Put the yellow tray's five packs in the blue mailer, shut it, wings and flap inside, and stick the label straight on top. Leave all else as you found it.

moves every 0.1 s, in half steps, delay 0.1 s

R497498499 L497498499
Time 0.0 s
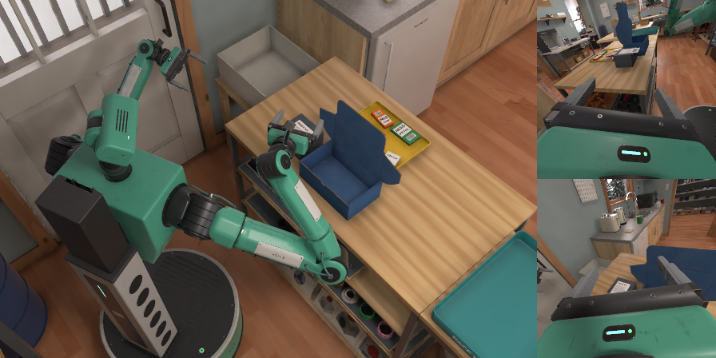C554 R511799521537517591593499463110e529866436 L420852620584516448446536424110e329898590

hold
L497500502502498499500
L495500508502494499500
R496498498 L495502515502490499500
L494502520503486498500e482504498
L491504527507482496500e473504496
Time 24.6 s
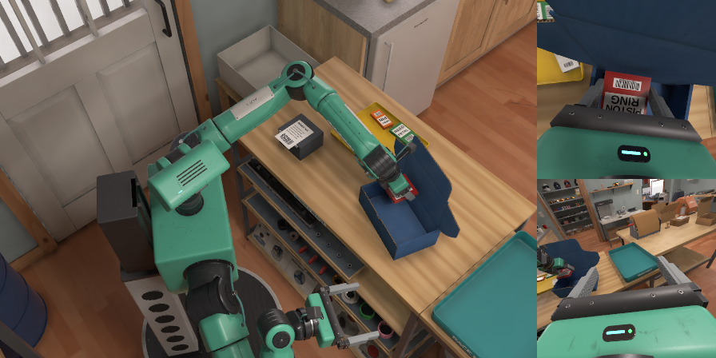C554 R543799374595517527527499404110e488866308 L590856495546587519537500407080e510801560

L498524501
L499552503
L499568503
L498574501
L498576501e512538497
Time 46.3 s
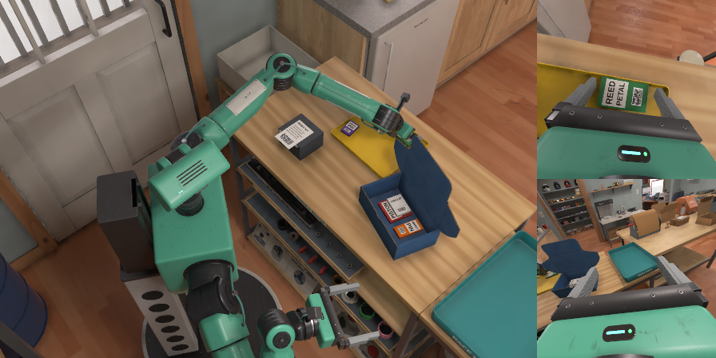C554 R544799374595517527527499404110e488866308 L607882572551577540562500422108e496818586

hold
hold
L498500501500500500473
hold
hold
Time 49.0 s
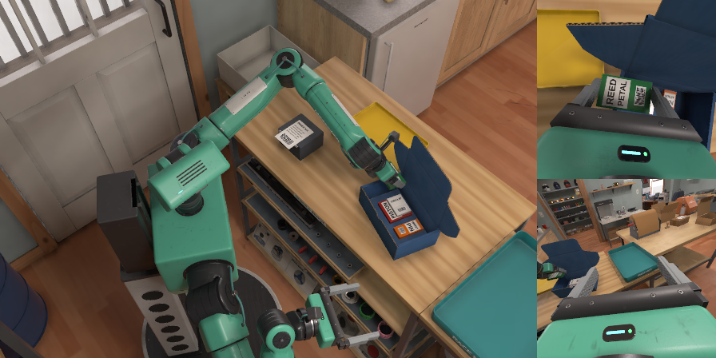C554 R543799374595517527527499404110e488866308 L586857503551583523541501409092e506798564

L530500440
L517498467499502498500
L505498492499502498500
hold
hold
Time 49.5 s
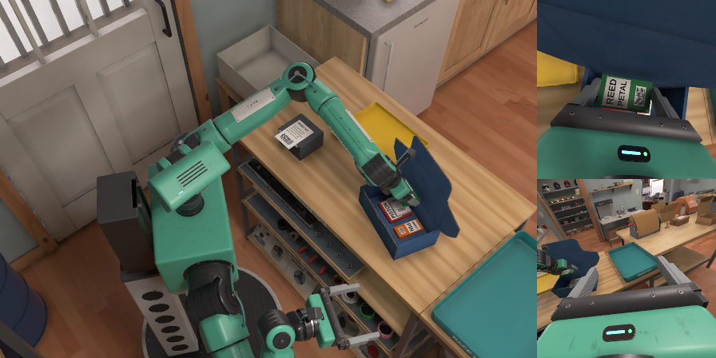C554 R543799374595517527527499404110e488866307 L592857492552583521537500407092e511799557

hold
hold
L498524504
L496552505
L498570504
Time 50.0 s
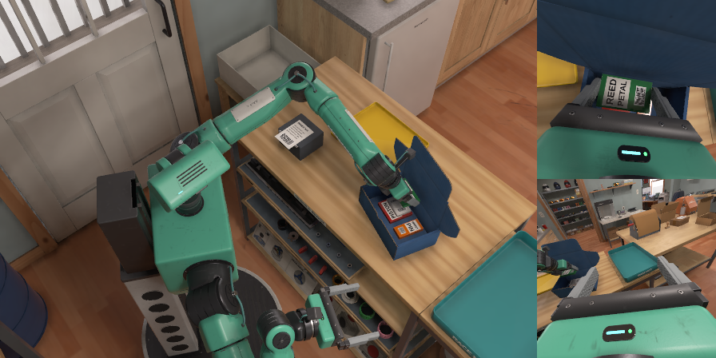C554 R543799374595517527527499404110e487866307 L592861493552583521537500407092e512802557

L498572501
L498560501
L497538502
L497518502
L497504502500500500512
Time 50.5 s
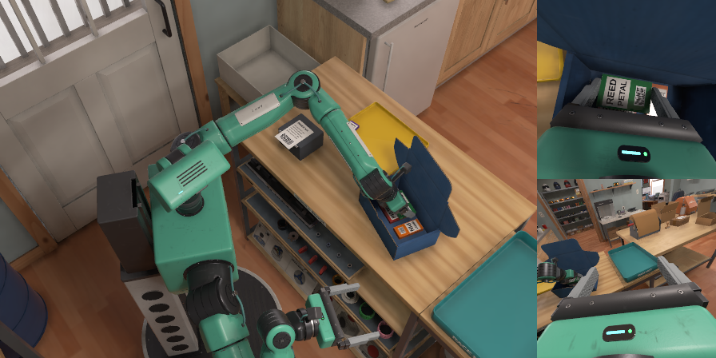C554 R543799374595517527527499404110e488866307 L592876493552583521537500407092e514809557

hold
hold
hold
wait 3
L498468501e496482498
L497436502500500500472e490464499
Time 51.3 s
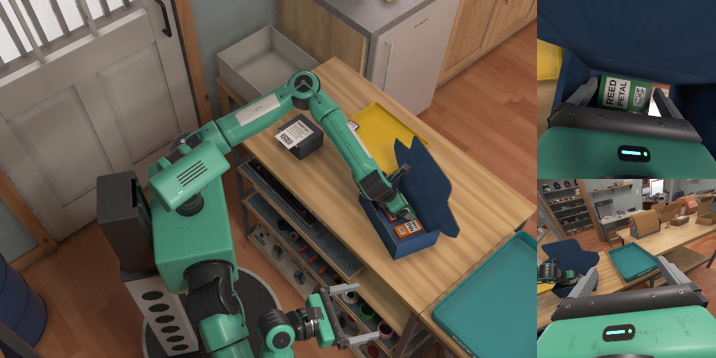C554 R544799374595517527527499404110e488866308 L592874493552583521537500407104e513807557

L493414507499502498500
L487412516499506498500
L473436544499516498500
L458468571499528498500
L451488587499532498500
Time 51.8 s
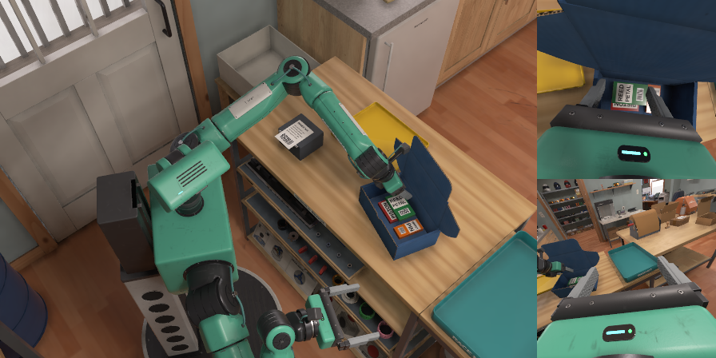C554 R543799374595517527528499404110e488866308 L586857501555582514525499403076e503800570

L450494588501534497500e422514603
L453500586501534497500e416516595
L457506588499534498500
L461512590498534497500
L464516591499534496500
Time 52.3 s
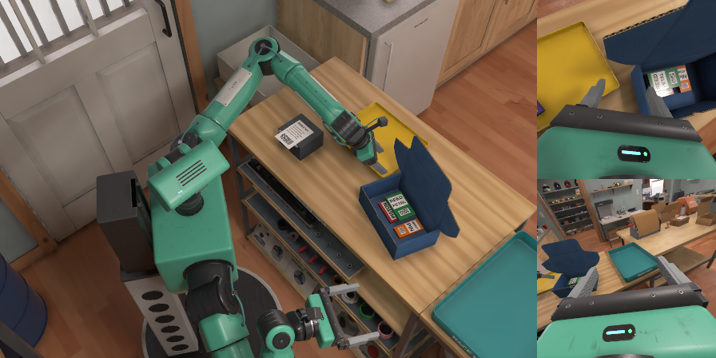C554 R543799374595517527528499404110e488866308 L574857526559580494493498400076e479807597

L466518591501534497500
L470520589499534498500e412540552
L471524591499534498500e417536542
L474524591501532497500e425540535
L472524590499532496500e429538527
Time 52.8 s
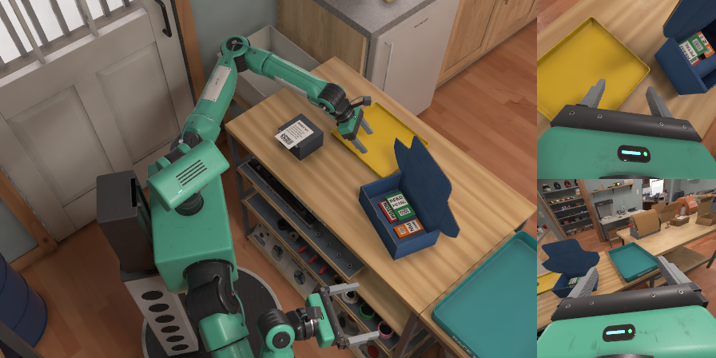C554 R543799374595517527528499404110e488866308 L566863551557579475462499408076e455818611

L472526590499534496500e441534519
L472524590501534497500e452532514
L473524587501534497500e463524510
L475522576501530497500
L481516558501522497500
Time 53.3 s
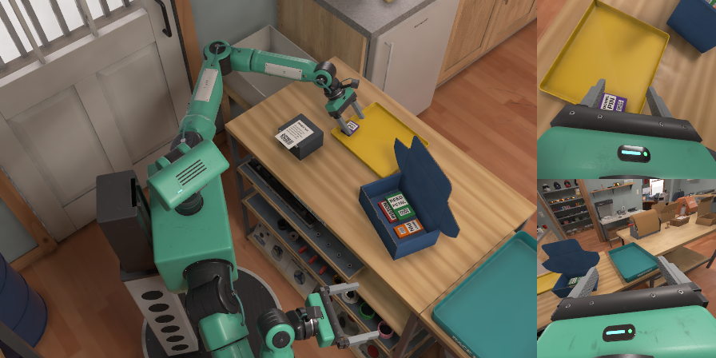C554 R543799374595517527527499404110e488866308 L559871574549577458435500424076e441826615

L489508531
L495500508500504500500
hold
hold
hold
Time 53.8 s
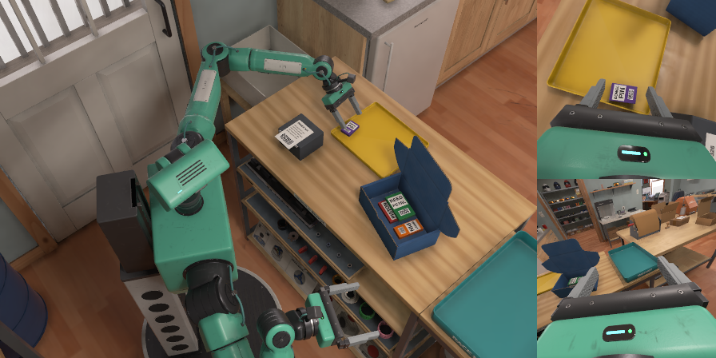C554 R543799374595517527527499404110e488866308 L558872578547576456431500427076e440827615

hold
L499526498
L501552497
L502552499
L500538500
L497518499
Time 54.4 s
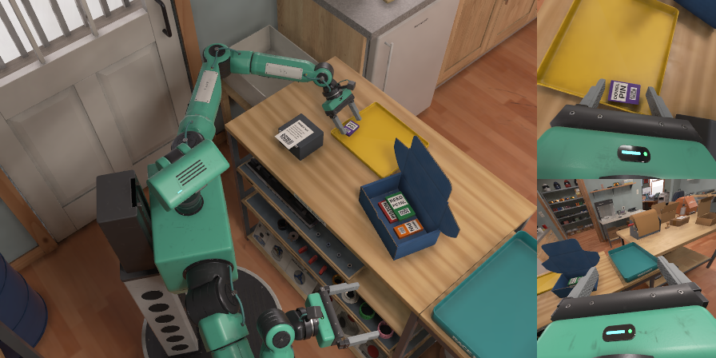C554 R543799374595517527527499404110e488866308 L558882578547577456431500427076e441830615

hold
L497498499
L499498498500500500470
hold
hold
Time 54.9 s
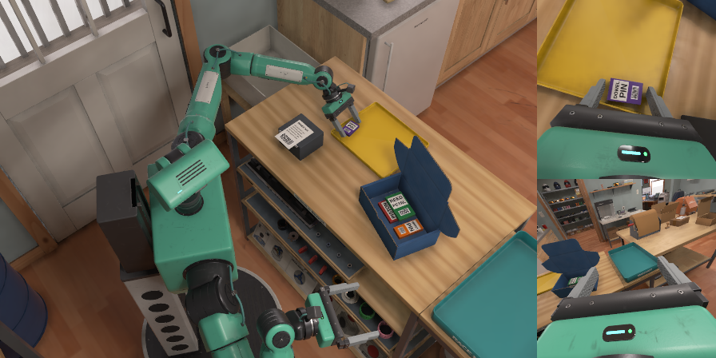C554 R543799374595517527527499404110e488866308 L558883578547576456431500427060e441830615

hold
hold
hold
L497468499
L500440493502496499500
L509434466502486499500
